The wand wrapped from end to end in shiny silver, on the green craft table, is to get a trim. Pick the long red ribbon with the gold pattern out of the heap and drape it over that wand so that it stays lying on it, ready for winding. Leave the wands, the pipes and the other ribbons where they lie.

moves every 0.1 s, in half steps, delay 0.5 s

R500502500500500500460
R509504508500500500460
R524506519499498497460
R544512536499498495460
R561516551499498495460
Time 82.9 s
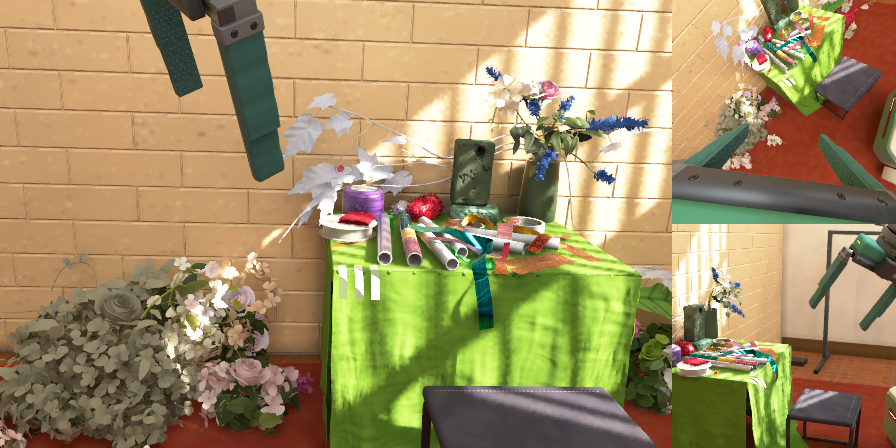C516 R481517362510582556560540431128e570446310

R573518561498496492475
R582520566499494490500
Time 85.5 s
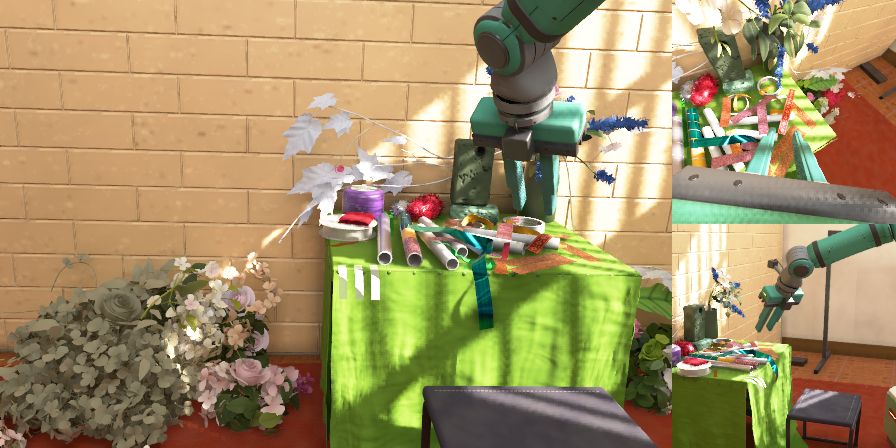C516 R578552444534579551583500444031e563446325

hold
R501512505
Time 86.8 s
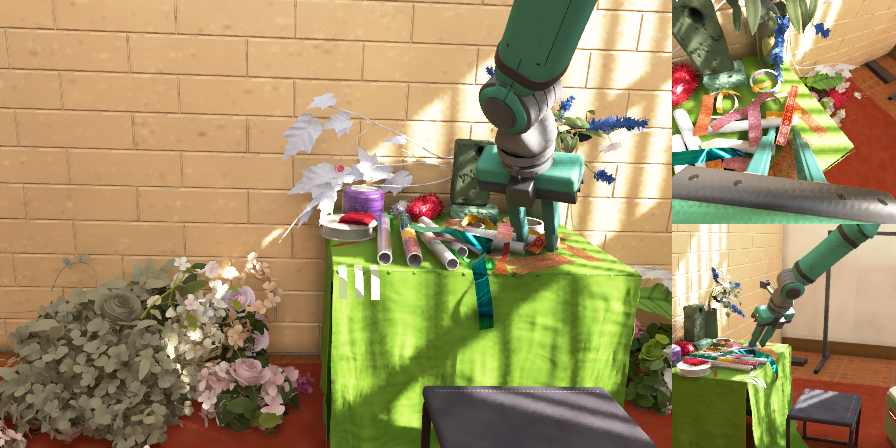C516 R582566450535579551583500444031e554439348

R499506502
R499508502
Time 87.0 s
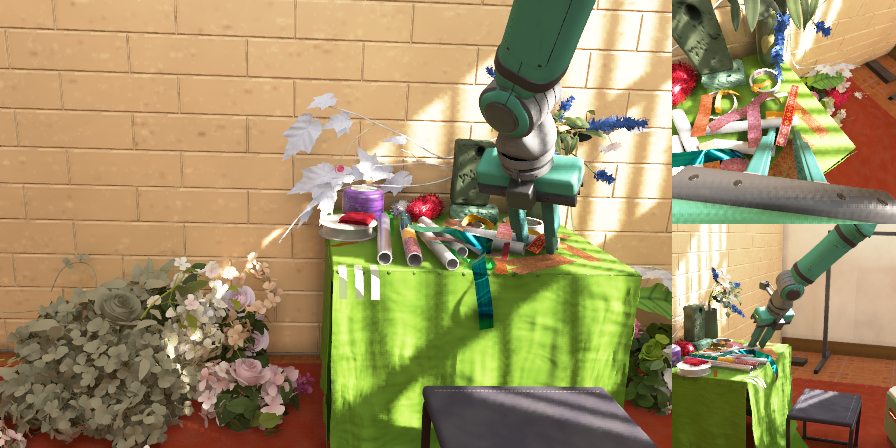C516 R582566450535579551583500444031e554439349

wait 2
R500504500500500500469
hold
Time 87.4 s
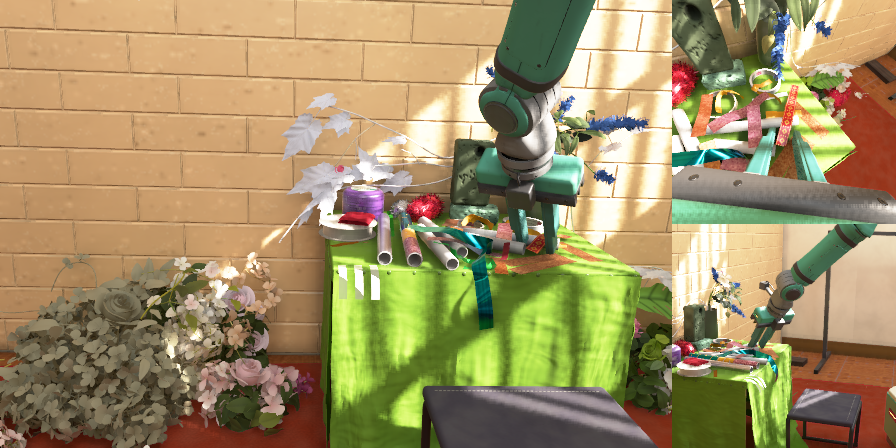C516 R582567450535579551583500444031e554439349

hold
hold
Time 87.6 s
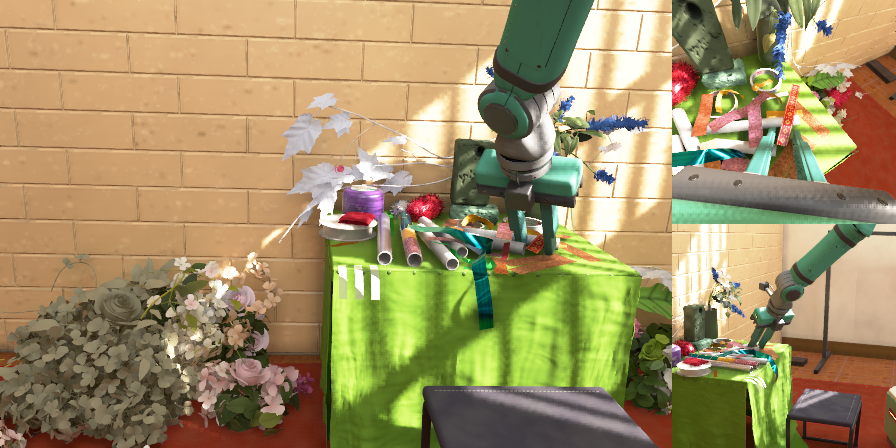C516 R582567450535579551583500444031e554439350

hold
hold
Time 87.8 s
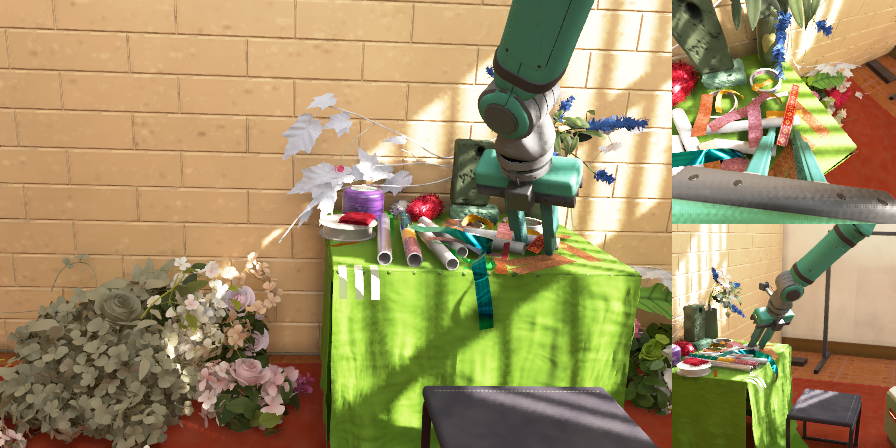C516 R582567450535579551583500444010e554439350

R499490497
R497470493
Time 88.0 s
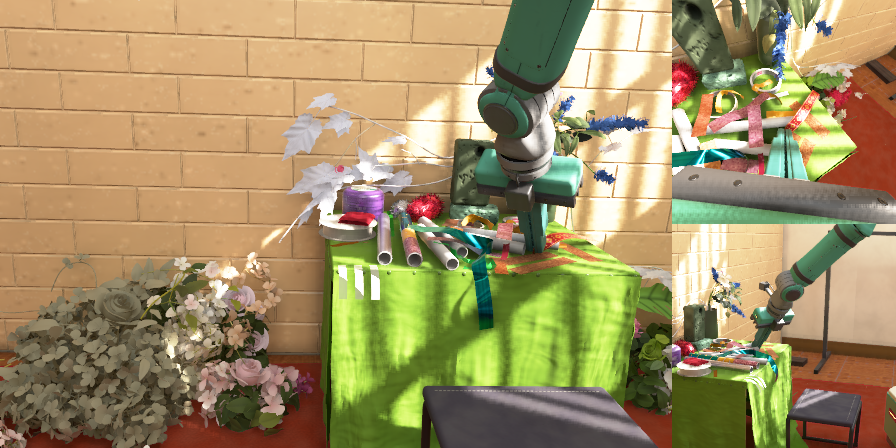C516 R582567450535579551583500444001e554439350

R492448490
R483436485
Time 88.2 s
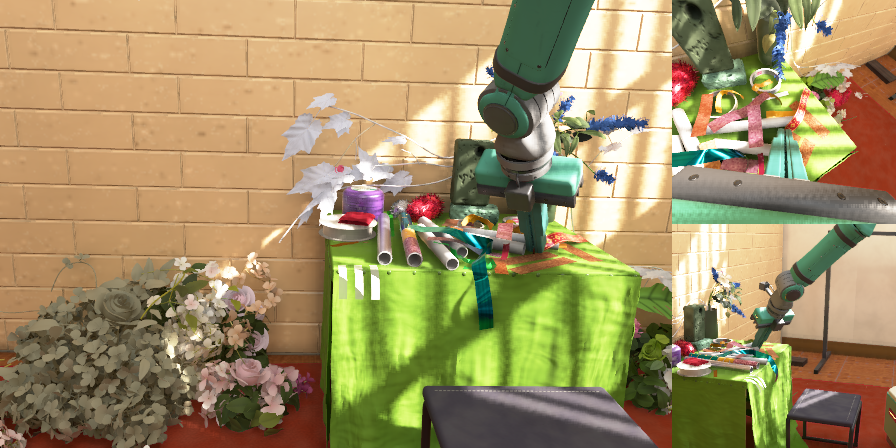C516 R582567450535579551583500444001e554439350

R473426479
R467424473
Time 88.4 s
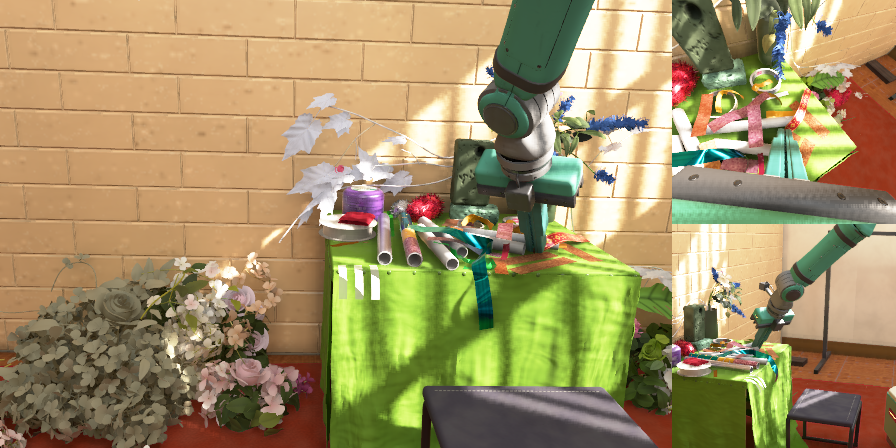C516 R582566450535579551583500444001e554440348

R464432471
R465444472
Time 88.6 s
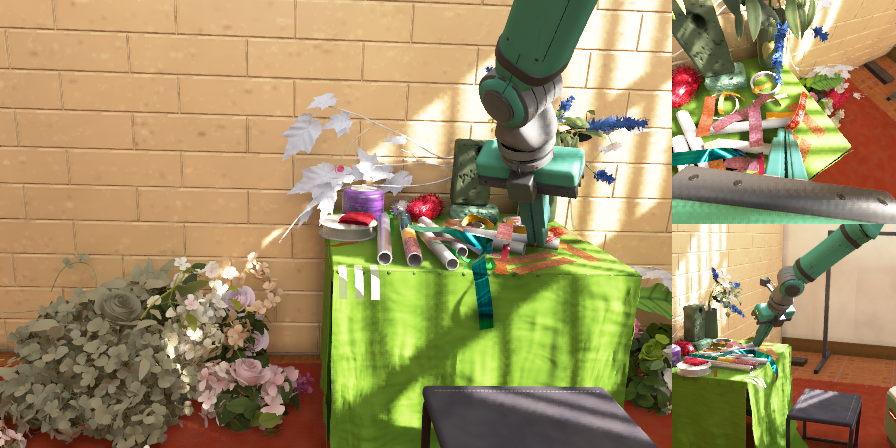C516 R581560449535579551583500444001e554442339

R471460478
R480474483
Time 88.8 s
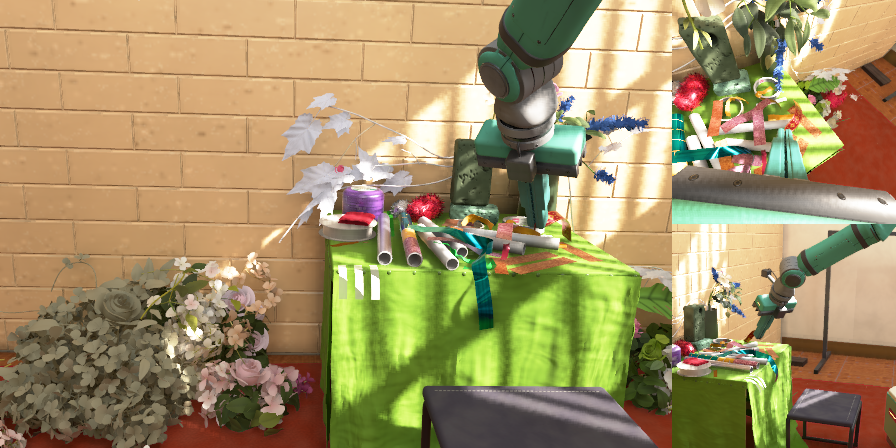C516 R579552447535579551583500444001e559445329

R489490491
hold
